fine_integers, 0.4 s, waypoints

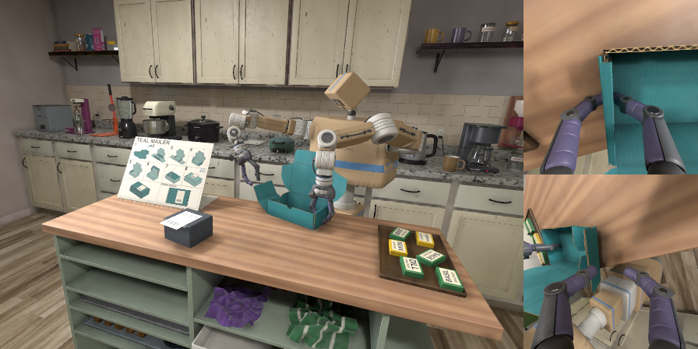R 458 -247 102, 5 59 -80, -7 -80 -59, 39, tips 0 -29 146, 0 27 147. L 463 105 23, -5 0 -100, 0 -100 0, 2, tips 0 9 144, 0 -10 146. Base. Camera 1370 550 468, -74 -61 -27, -64 77 3
45845,-24690,10232,-25040,1099,-331,3939,0,-2852,14646,0,2747,14667,46305,10486,2267,-31379,-15,749,222,0,855,14439,0,-1027,14556,0,0,0

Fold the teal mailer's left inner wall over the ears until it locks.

45967,-23282,4232,-23736,1024,-326,3927,0,-2840,14644,0,2816,14692,46281,10347,2071,-31406,6,779,0,0,-1753,12836,0,3064,11655,-15,-7,-5
